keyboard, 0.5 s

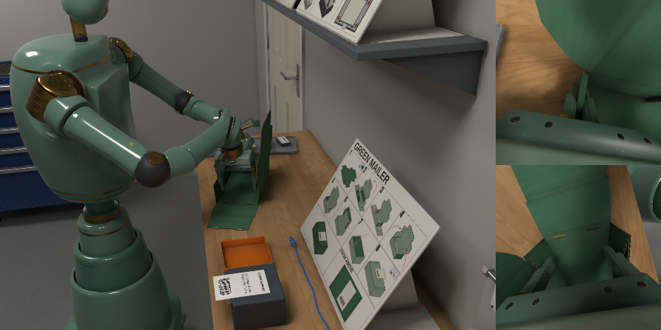R -63 689 1263, 10 99 11, -98 7 21, 94. L 6 705 1426, 58 81 -11, -19 -1 -98, 9. Base. Camera 735, -2 44 90, 100 5 0

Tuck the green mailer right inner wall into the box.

R> a2 r1 s1 L> x9
